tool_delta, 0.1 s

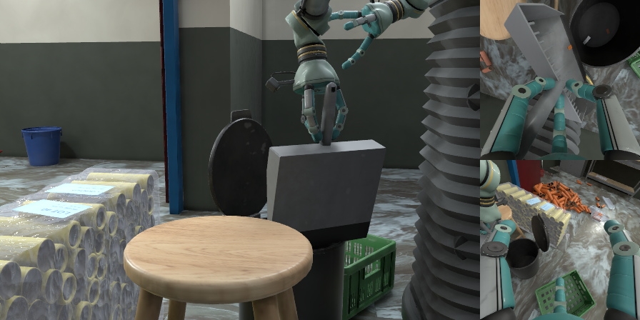R 261 -74 1305, -89 42 -20, -9 27 96, 142, tips 0 -82 147, 71 41 147, -71 41 147. L 169 136 973, 11 95 -29, -44 31 84, 21, tips 0 19 147, 18 -8 148, -15 -10 148. Camera 722, 0 19 98, 100 0 0

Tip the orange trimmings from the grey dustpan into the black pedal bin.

R500500500500500500500 L499525494504501500485t500500500i481503492m519504491
